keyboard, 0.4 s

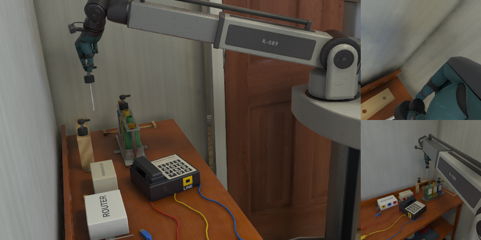R -334 335 1376, 0 100 0, -60 0 80, 1, tips 15 32 122, 15 64 122, 7 32 71, -8 28 65, -17 31 57. Base. Camera 666, -2 37 93, 100 7 0

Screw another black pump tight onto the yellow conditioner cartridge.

> d87 r9 w23 q2 x1
